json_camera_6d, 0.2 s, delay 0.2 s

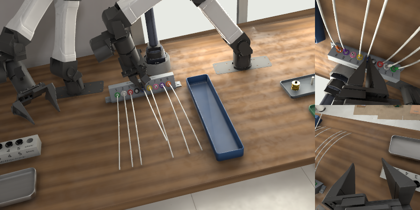R -318 27 1004, 52 86 -4, -77 45 -45, 75. L -48 -56 1162, 24 61 75, -92 39 -2, 6. Camera 1542, -12 -76 -64
{"right": {"position": [-0.318, 0.027, 1.004], "rotation": [0.364, -0.264, -0.893, -0.775, 0.446, -0.448], "gripper": 0.075}, "left": {"position": [-0.048, -0.056, 1.162], "rotation": [0.304, 0.690, -0.657, -0.921, 0.389, -0.018], "gripper": 0.006}}

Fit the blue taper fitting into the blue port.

{"right": {"position": [-0.318, 0.027, 1.004], "rotation": [0.364, -0.264, -0.893, -0.775, 0.446, -0.448], "gripper": 0.075}, "left": {"position": [-0.049, -0.056, 1.163], "rotation": [0.321, 0.681, -0.659, -0.905, 0.425, -0.002], "gripper": 0.000}}
